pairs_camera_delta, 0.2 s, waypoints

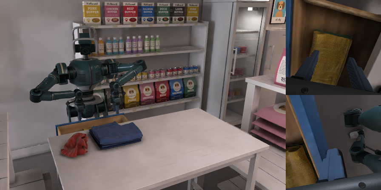R -504 184 2043, 0 94 33, -45 -30 84, 0. L -211 128 1998, 3 96 28, 45 24 -86, 55. Base. Camera 1723, 1 -95 -33

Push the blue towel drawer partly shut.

R: position x=+0 y=+17 z=+6 rotation rx=-0.8 ry=+0.2 rz=-0.6 | L: position x=+0 y=+0 z=+1 rotation rx=+0.2 ry=+0.0 rz=+0.1 | base forward=+0 left=+1 turn_left=+0.0
